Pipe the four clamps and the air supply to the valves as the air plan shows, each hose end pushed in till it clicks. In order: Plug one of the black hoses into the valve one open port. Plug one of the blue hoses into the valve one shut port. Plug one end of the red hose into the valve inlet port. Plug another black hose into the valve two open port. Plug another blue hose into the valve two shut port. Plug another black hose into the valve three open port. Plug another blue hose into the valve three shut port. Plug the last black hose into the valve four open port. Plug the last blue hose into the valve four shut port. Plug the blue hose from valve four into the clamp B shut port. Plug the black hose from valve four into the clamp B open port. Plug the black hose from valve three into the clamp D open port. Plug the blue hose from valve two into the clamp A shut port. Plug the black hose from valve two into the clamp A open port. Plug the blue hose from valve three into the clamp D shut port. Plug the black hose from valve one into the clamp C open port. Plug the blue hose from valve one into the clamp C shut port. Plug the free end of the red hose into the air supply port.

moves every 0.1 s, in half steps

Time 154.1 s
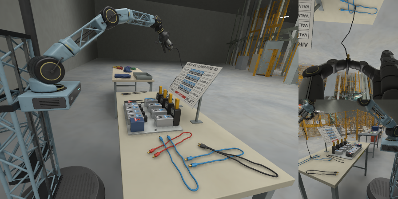C519 R549490598560579515475501597004t500485658i530603674m500512661r470608670e425450507

R458526487
R442538483498500504500
R422550480498500508500
R409560476498500510500e435446480
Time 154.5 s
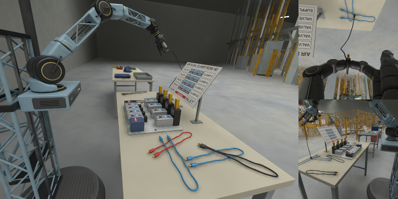C519 R537499595557581515475500597004t500485658i530603674m500512661r470608670e415439503

R399566472498500510500
R395568470496500510500
R395570468496500512500
R395572470496502512500
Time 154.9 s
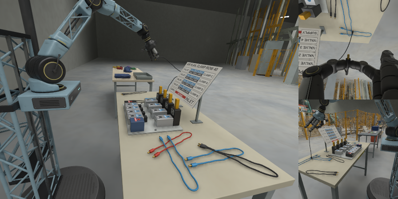C519 R515514589552585514475500597004t500485658i530603674m500512661r470608670e401429498

R395572470496502512500
R395572472496500512500
R399572470496500512500
R399576472496500512500
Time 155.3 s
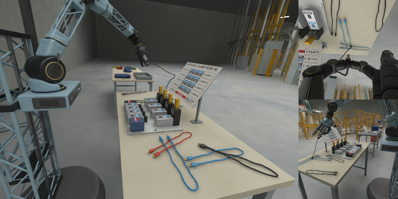C519 R492530582545588512475500597004t500485658i530603674m500512661r470608670e392423493

R401580474496500512500
R405584474496502510500
R409588476496500510500e474502511
R411590478496500512500e478506517
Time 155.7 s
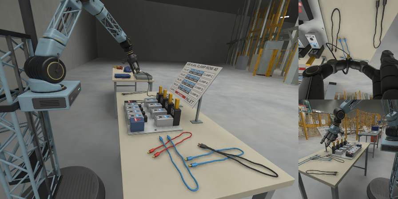C519 R471548577539592510475500597004t500485658i530603674m500512661r470608670e386422493

R413592478496500512500
R413592476498500512500
R411594478498500510500
R411592478496500510500
